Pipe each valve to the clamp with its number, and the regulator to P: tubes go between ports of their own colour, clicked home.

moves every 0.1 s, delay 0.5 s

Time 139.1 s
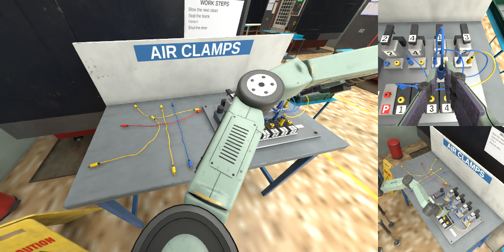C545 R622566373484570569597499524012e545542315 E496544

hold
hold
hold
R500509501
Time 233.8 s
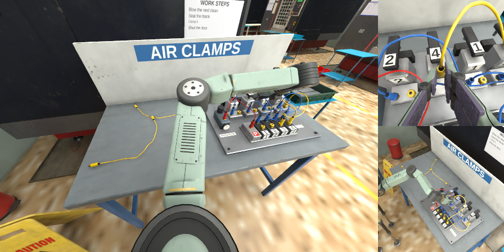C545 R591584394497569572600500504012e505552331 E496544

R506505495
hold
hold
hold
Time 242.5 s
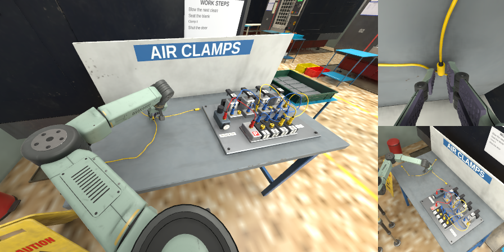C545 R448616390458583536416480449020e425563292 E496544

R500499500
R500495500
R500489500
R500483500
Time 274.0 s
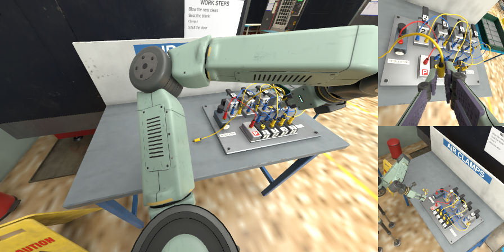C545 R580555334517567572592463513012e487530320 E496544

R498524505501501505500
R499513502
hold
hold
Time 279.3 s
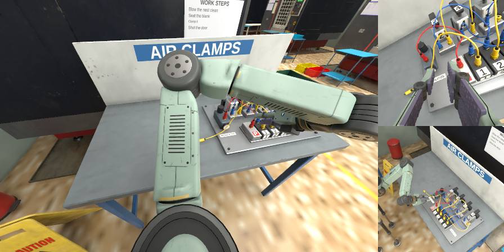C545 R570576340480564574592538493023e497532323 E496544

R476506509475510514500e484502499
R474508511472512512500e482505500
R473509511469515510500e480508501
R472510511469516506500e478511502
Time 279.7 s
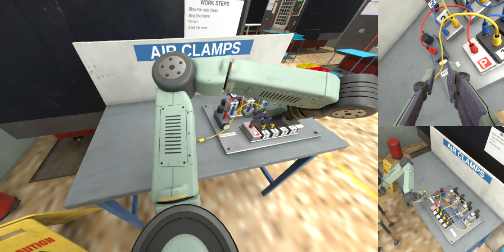C545 R562578343468573560580555475023e493533323 E496544

R470512511470517502500e475515502
R468515512470518498500e471520502
R469518511472518494500e471517499
R473520510477517492500e473511496
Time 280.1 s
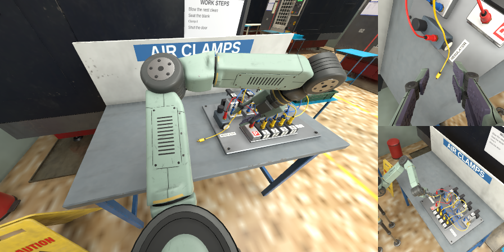C545 R552580347460585535562553442045e487533322 E496544

R479520507483514492500
R486520505488510494500e485514500
R493516503493506496500e492507500
hold
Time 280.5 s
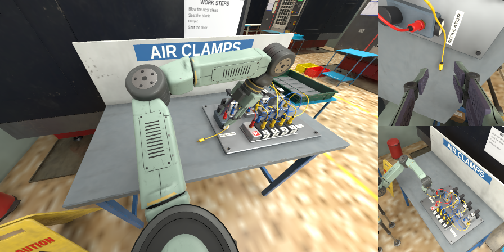C545 R539586352465594504543520412045e476540323 E496544

hold
hold
hold
R490510496500498502478
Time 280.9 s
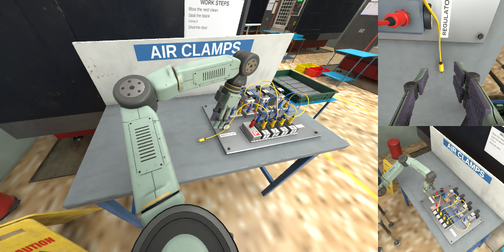C545 R531595355474596487526494404045e467546322 E496544

R481521492499496503500
R477530491499494504500
R479533492499494504500
R485531494499496503500e491503496
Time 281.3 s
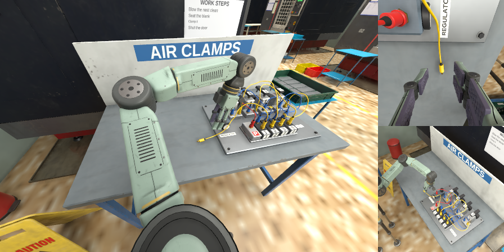C545 R530596355475596486525493404045e466546322 E496544

R492524497e497494496
R496517498e499496498
R498512499500500500500
R499508500
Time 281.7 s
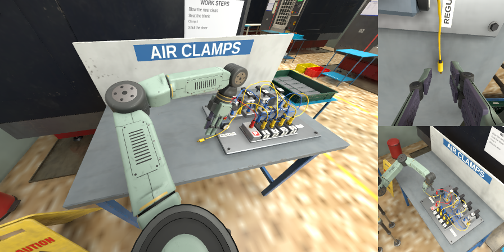C545 R523605352471594484532493405028e461549321 E496544

R500504500500500500477
hold
hold
hold
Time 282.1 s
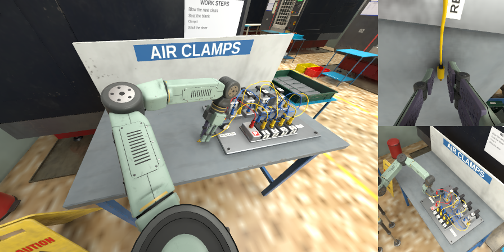C545 R519615350470594482534493406023e458549319 E496544

hold
hold
hold
R500497500
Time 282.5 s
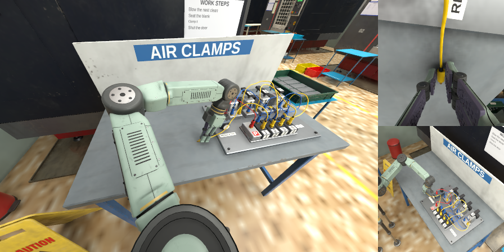C545 R519616350470594482534493406013e458550320 E496544

R500494500
R500491500
R500490500
R500493500
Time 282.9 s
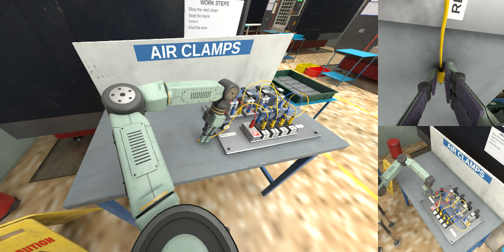C545 R519616350470594482534493406012e458550320 E496544

hold
hold
hold
hold
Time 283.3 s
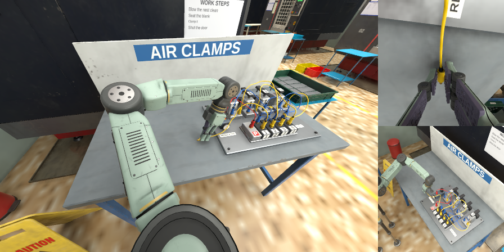C545 R519614350470594482534493406012e458549319 E496544

R506498496500501498500
R512496492501503496500
R517496488502505494500
R520498486502506492500
R522500485502506491500
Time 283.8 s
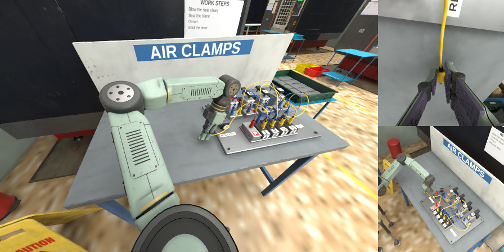C545 R519613350470594482534493406012e458548319 E496544

R521503486502506491500
R516506489502505493500
R511508492501503495500
R506509496
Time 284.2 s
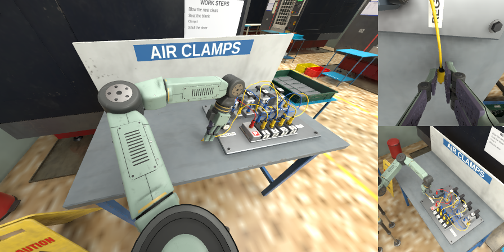C545 R525611346475596486529493404012e458548319 E496544

R503508498500500499511
R501505500500500500500
R500501500
hold
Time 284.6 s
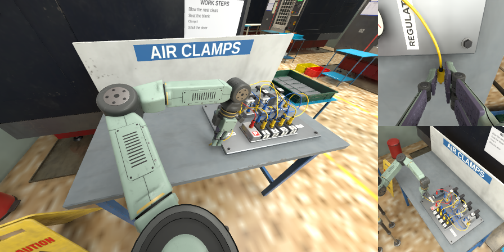C545 R533613341485598490520494402012e456550319 E496544

R500498500500500500504
R501491501
R502484502499500501505
R505484503496502507500
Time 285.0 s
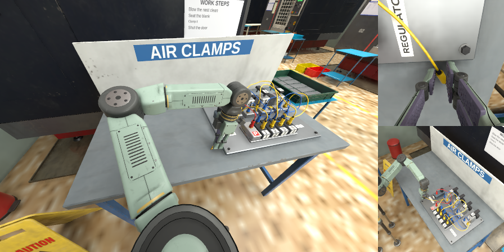C545 R534616340486599490520493402022e456552319 E496544

R507488504493503514500
R509489505491504517500
R508489505492504516500
R504493503495502510500
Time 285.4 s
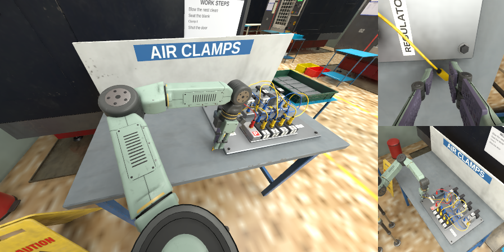C545 R534613340486599490520493402029e456551319 E496544

R501498501498501504500
hold
hold
hold
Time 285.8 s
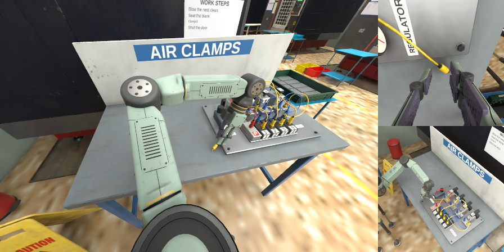C545 R537607342467593481517486403032e469547324 E496544

R496500497502493502495
R493500495504485503500
R492500494505481504500
R493501495505479505500
R494503496505478505500
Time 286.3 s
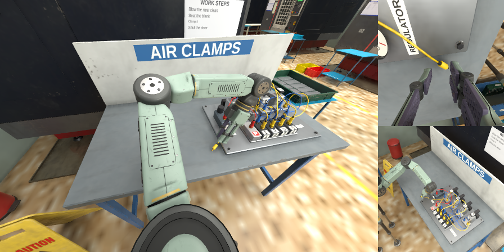C545 R538606343461590478517484403032e476546326 E496544

R494506496505479505500
R495507497503483504500
R497508498502487503500
R498509498501493502500
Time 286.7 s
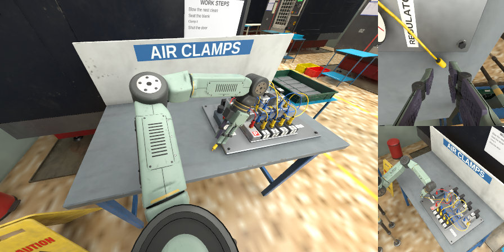C545 R536606341462589476534489407027e474544325 E496544

R498510498
R499507499
hold
hold
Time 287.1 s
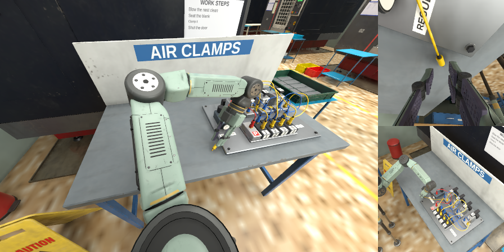C545 R533609339463588471561499421027e473542323 E496544

hold
R499504500500499499500
R499508500
R498509500500499499500
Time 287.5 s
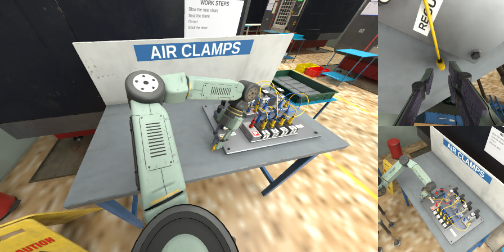C545 R532612339464588469566501425027e472543324 E496544

R499506500
R499504500
R500502500501500500473
hold
hold
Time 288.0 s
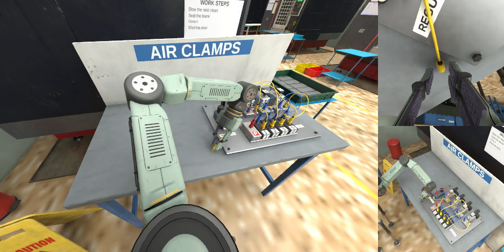C545 R532614339465588469566500425027e471544324 E496544

hold
hold
hold
hold
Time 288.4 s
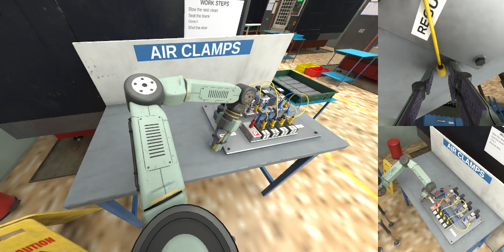C545 R532616339465589469567500425026e471545324 E496544

R500495500
R500489500
R500483500
R500481500
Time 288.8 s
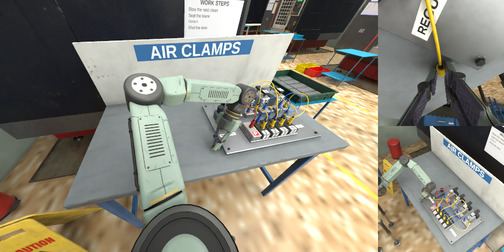C545 R532616339465589469567500425013e471545324 E496544

R500487500
R500496500
hold
hold
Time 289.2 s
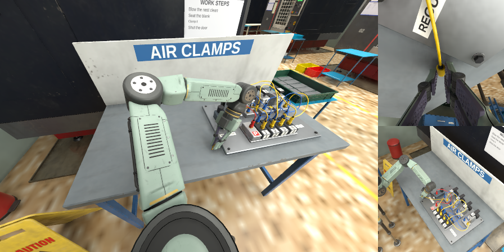C545 R532614339465589469567500425012e471544323 E496544

hold
R504485500506502496500
R508469500512504491500e484488487
R513454500518506486500e477490484
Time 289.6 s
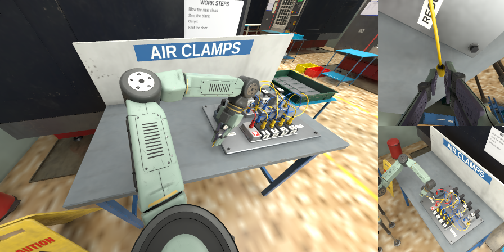C545 R532608339465589469567500425012e471541322 E496544

R517447502521507483500e476498487
R522444505521506483500e483497489
R526445507518504483500
R531448511517503484500e501499500
R536451515516502484500e508503507
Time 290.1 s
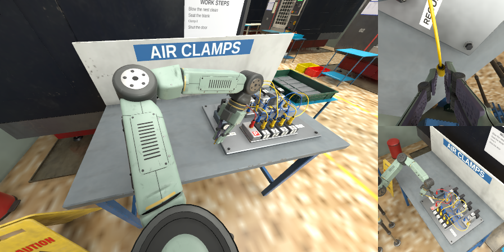C545 R534602339470593478564503424012e468538319 E496544

R540458520515499485500e515498507
R545463525515495485500e524501512
R549470528515489487500e533499514
R550478531513483489500e542500516
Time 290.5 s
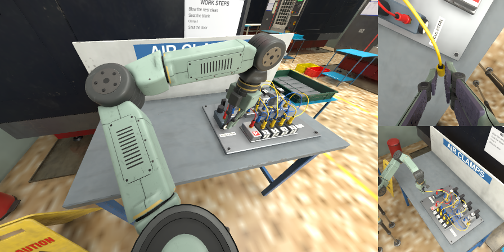C545 R542578341494599509559511420012e460535314 E496544

R552484533513480489500e549502516
R553489535513479489500e553505515
R551493537513478491500e556501509
R550495539512477492500e562504506
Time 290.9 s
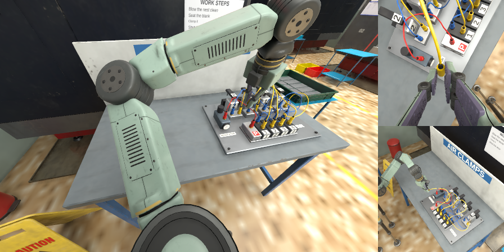C545 R559559349514594532564516425012e467536317 E496544

R549498540510475494500e569507501
R547502540509474495500
R542506538508476496500
R537507535507478496500
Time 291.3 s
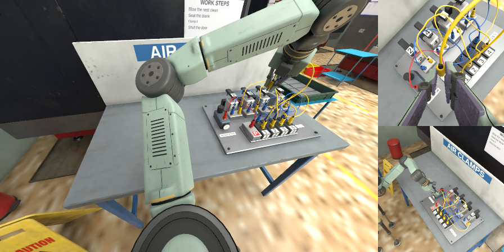C545 R580552362517584552584516447012e487536324 E496544

R532517532507481496500
R528532529508484496500
R521542524507488497500
R511541514504494498500
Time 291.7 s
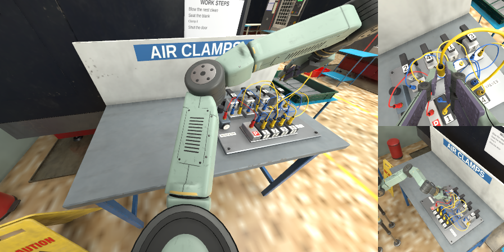C545 R600550380502575566598513483012e516537324 E496544

R504534506502498499500
R501526502501499499500
R501518501
hold
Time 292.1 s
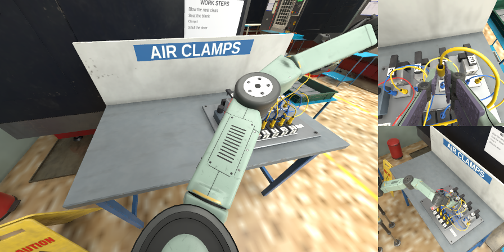C545 R614558394486569571599508512012e543543317 E496544

hold
hold
R497505505502500500500
R495511511503500500500
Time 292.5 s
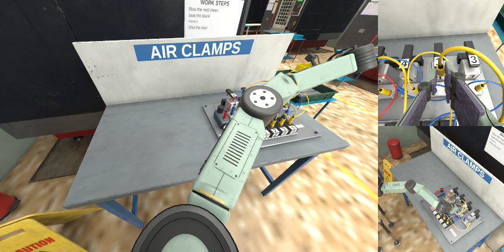C545 R617572397483566573598505518012e546551318 E496544

R495517512502500500500
R497520507
R499522502
R501523500
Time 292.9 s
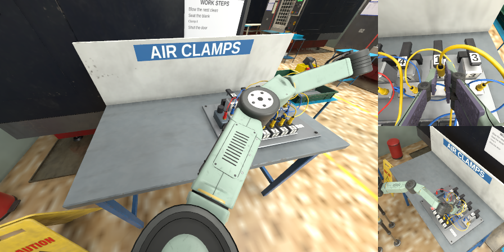C545 R617574398483566573598505519012e546552319 E496544

R503521497
R505521494
R507517492
R508514492
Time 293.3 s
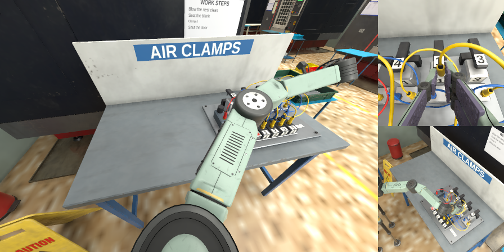C545 R615580401483564575598504519012e543555321 E496544

R508511493500500500500
R508507494
R506503496
R502501498
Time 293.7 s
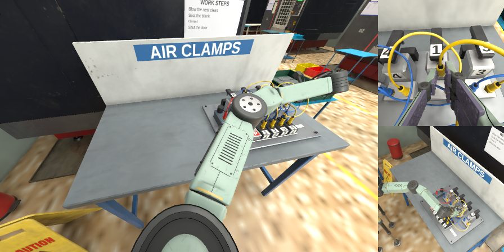C545 R617590400483564575598504519012e543559323 E496544

hold
hold
hold
R501504500
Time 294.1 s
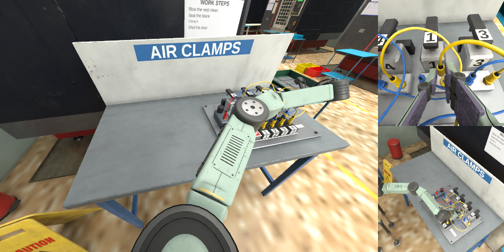C545 R620594397483564575598504519012e545561322 E496544

R501508499
R501510499
R501510499
R500510500
R500509501
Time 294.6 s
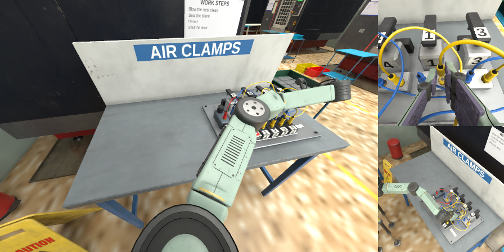C545 R620595397483564575598504519012e546561322 E496544

R500510502
R500512501500501500500
R500516500499501500500
R500519500497500500500
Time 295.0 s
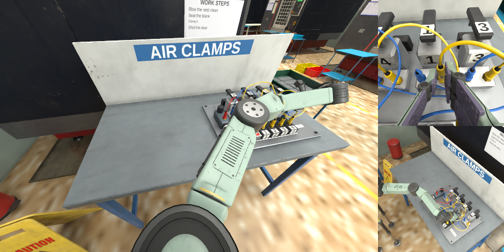C545 R621598397483564575598504519012e546563322 E496544

R500517500498500500500
hold
R499509500500501501500
R499503500501501501500
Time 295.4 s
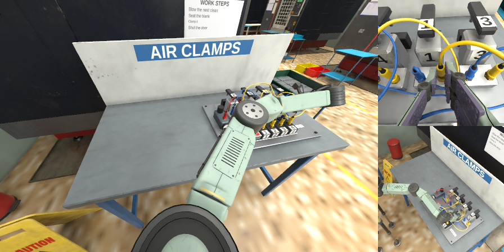C545 R621600397483564575598504519012e546564323 E496544

R499501500
hold
hold
R499507501497500500500
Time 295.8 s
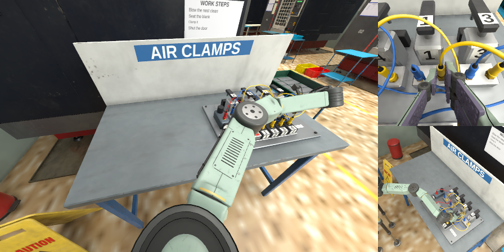C545 R621602398483565574598503519012e546565323 E496544

R499513501493500499500
R499516502
R499517501496501500500
R499516500
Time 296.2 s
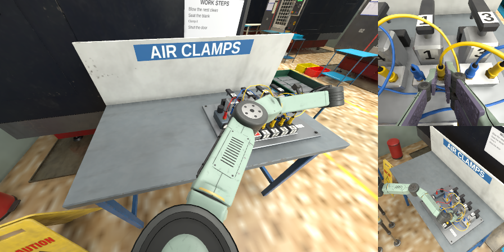C545 R621601397483565574598504519012e545565323 E496544

R500516499496500501500
hold
R500515500497500501500
R499508500501500501500
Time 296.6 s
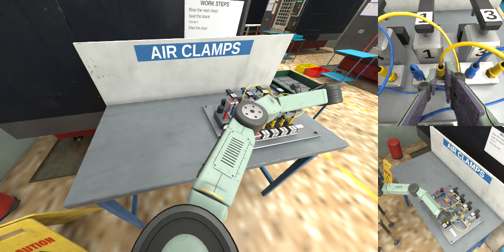C545 R621602398484568571598503519012e546565323 E496544

R499501500504500502500
R500499499503500502500
R500499499502500501500
hold
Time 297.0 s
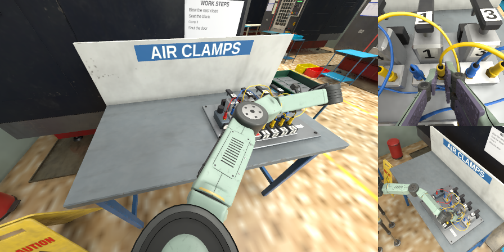C545 R621602398484569571598503519012e546565323 E496544

hold
R500500500500500500500
hold
hold
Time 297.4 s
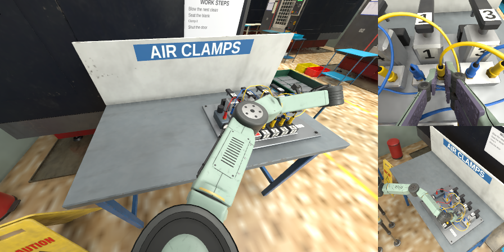C545 R621602397483567573598504519012e546565322 E496544

hold
R500500500500500500500
hold
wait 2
R500500500501500500510
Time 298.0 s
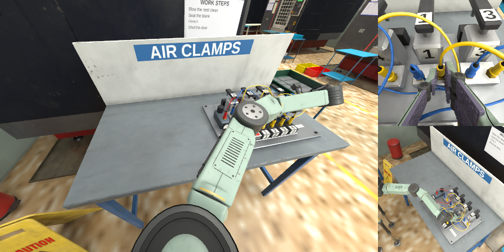C545 R621602397483567572598504519012e546565322 E496544

hold
hold
hold
R500498498
R502488489503500501500
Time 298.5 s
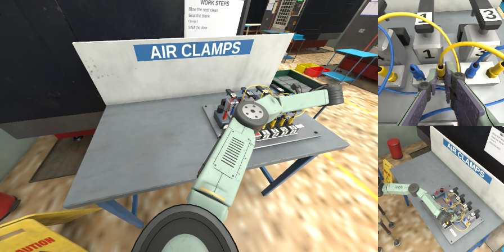C545 R621602397483567572598504519012e546565322 E496544

R504475478
R507464467
R508459463
R508461468
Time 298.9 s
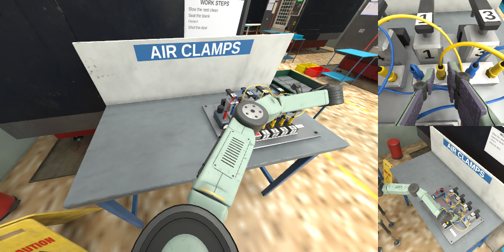C545 R621602397483567572598504519022e546565322 E496544

R505465476500500500517
R506464473
R507461467500500500530
R509460461
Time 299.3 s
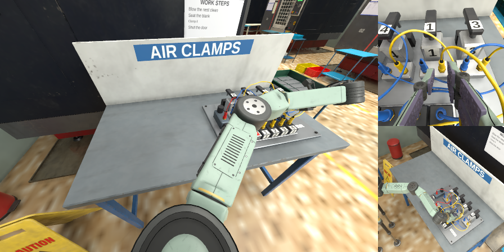C545 R623591387483565574598504519023e545559322 E496544

R509464460500500500530
R507473466
R506479472499499501526
R505484480
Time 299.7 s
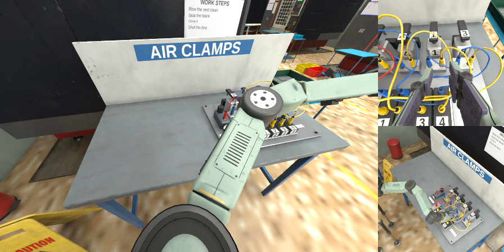C545 R626575375484565574598504518033e547551318 E496544

R504489486500500500500
R501495493
hold
hold
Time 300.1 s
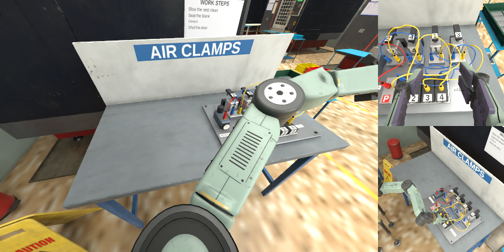C545 R629561359484565574598504518068e551543312 E496544

hold
hold
hold
hold
